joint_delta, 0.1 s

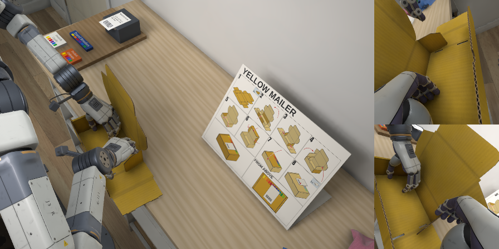R joints -20 61 -37 137 3 -39 39, 289 -167 972, 8 11 -99, 83 55 13, 77, tips 15 1 125, 21 93 125, 4 93 125, -12 94 122, -28 93 108. L joints 40 40 -96 110 24 -35 24, 334 37 877, 0 0 -100, -41 91 -1, 55, tips 15 -12 124, 21 -83 126, 4 -81 125, -13 -82 122, -28 -84 109. Torso joints 899. Base. Camera 72 -798 1907, 38 51 -77, 80 -60 0

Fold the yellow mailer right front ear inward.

R384466592500438523629501t500500500i500500500m500500500r500500500l500502499 L499495493483504498496498t501498501i500502500m499498501l500500500 T499 B500500500
